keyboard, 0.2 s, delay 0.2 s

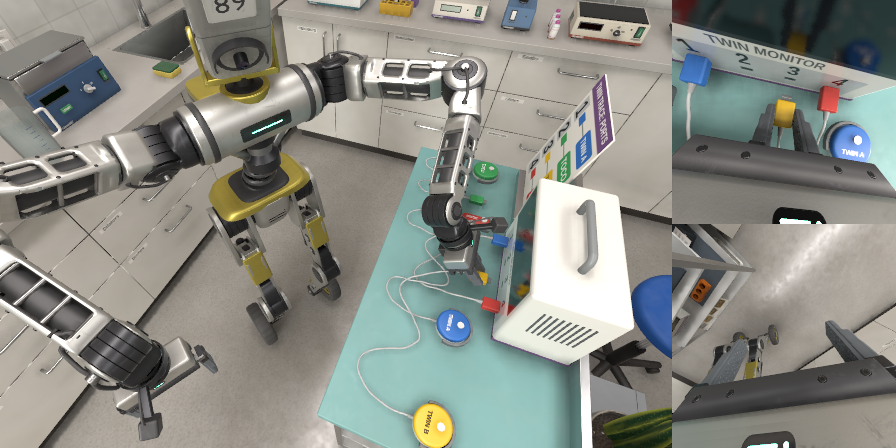R -293 649 140, 0 100 0, -80 0 -60, 110. L 302 682 379, 53 82 -22, -38 0 -92, 25. Base. Camera 731, -2 79 61, 100 2 0

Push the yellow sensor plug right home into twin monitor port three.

L> d5 s2 x25
